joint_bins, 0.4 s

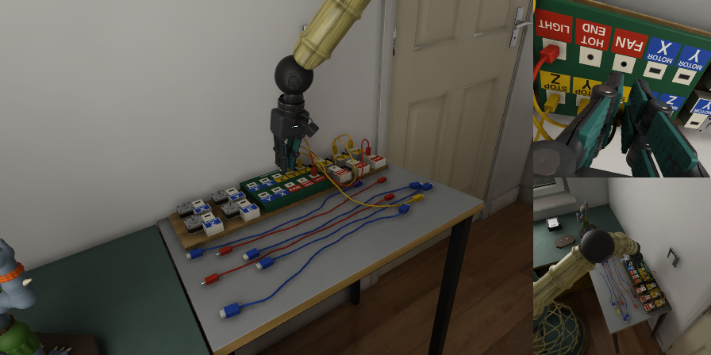R joints 129 7 25 98 -48 -30 59, 810 -52 820, 21 5 -98, 15 99 8, 10. Torso joints 545. Base. Camera 182 390 1174, 76 -46 -46, -56 -82 -11

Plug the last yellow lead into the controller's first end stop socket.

119 120 123 112 123 124 121 0 128 128 128 128
